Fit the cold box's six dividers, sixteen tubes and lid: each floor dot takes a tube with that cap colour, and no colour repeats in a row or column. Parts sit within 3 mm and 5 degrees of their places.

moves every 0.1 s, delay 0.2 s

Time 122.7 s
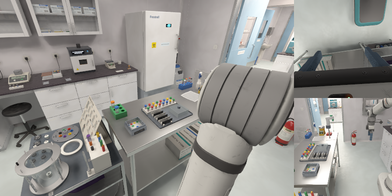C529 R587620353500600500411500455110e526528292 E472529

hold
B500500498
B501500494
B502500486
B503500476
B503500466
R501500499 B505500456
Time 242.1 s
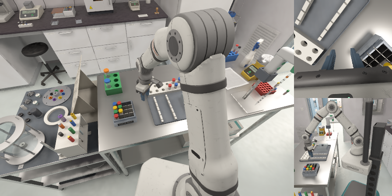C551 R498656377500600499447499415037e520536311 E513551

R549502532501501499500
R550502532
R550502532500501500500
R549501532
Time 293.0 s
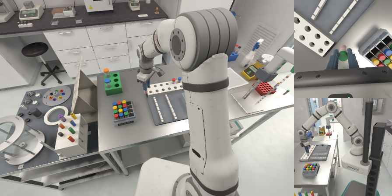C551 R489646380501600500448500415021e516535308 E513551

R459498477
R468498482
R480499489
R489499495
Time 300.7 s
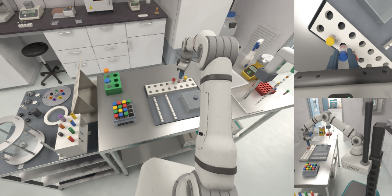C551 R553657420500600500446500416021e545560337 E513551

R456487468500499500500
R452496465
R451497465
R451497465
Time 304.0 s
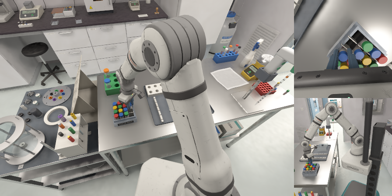C551 R471663363500600500449500414021e504538307 E513551

hold
hold
R500501500500500500510
R500501500500500500507
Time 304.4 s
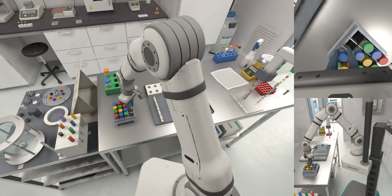C551 R471663363500600500449500414021e504538307 E513551

hold
hold
R500494500
R500485500
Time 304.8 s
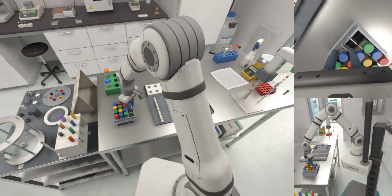C551 R471663363500600500449500414028e504538307 E513551

R508479506
R521480516
R534487527499500500509
R542495534500501500500
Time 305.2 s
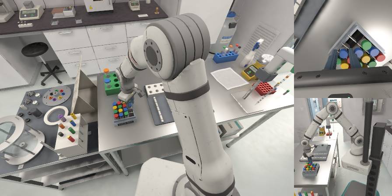C551 R473657365500600500449500414028e508535305 E513551

R546501536500501499500
R547502537
R547502537
R547502537
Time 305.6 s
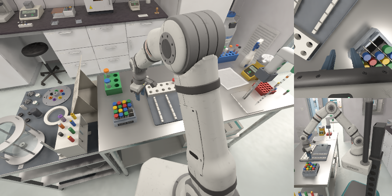C551 R488655376500600499448499415037e514536310 E513551

R547502537
R547502537501501500500
R547502537
R547501537500501499500
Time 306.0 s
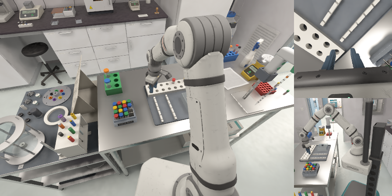C551 R507656391500600499448499415037e522541319 E513551

R546501537
R546502537
R543502533
R536501527501501500500
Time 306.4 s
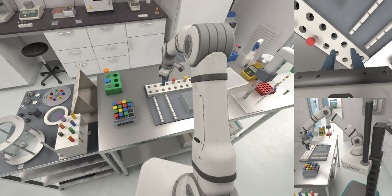C551 R527657406501600499447499415037e531548328 E513551

R525501519
R514500511
R506500505
hold
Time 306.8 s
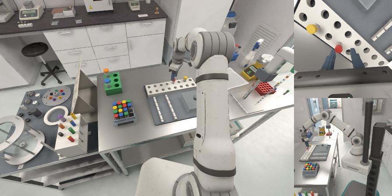C551 R542658417500600499446500416037e539557335 E513551

hold
hold
R500506500
R500513501
R500519500
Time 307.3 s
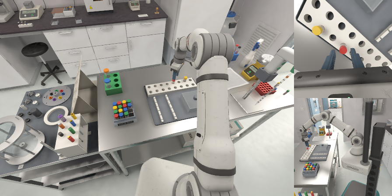C551 R543658418501600500446500416037e539558335 E513551

R500519500
R499515499
R500508500500500500480
R500503500
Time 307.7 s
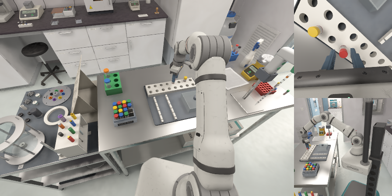C551 R543664418501600500446500416037e539560337 E513551

R500501500
R500501500
hold
hold
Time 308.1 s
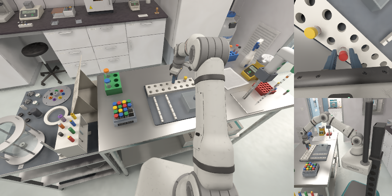C551 R543667418501600500446500416026e539561338 E513551

hold
R500500500500500500495
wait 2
R500494500
R500487500
R500478500
R498471498
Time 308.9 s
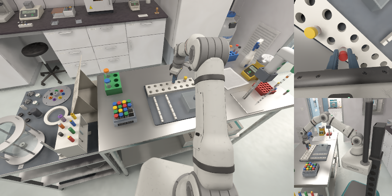C551 R543665419501600500446500416021e539560337 E513551

R491465491
R482464483
R471473473500499500500
R463486466
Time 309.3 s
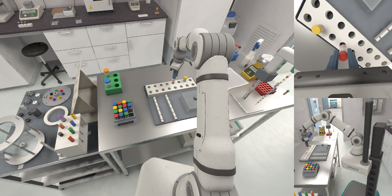C551 R541654416500600500446500416021e537552331 E513551

R458495463
R458497462
R458497461
R458497462
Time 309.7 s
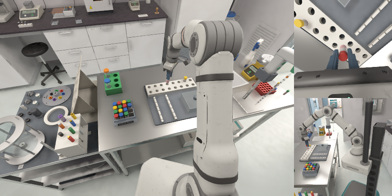C551 R528648405501600500447500415021e532544323 E513551

R458497462500499500500
R458498462
R459497462
R459497462499499501500
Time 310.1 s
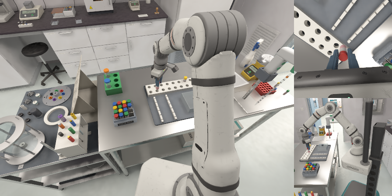C551 R510647390501600500447501415021e525537313 E513551

R458497462
R458498462
R458497463
R460497464
